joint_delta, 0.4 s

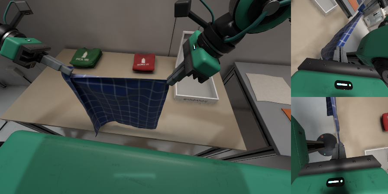R joints 143 37 -115 132 -45 46 -15, 362 -33 1230, 0 46 -89, 100 1 1, 2. L joints 40 99 -24 129 -33 69 -22, 361 292 1227, 1 -76 -65, -79 -40 46, 2. Torso joints 693. Base. Head 8 55. Camera 125 11 1473, 57 8 -82, 14 -99 0

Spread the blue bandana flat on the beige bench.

R500500500500500501500498 L500500500500499501500503
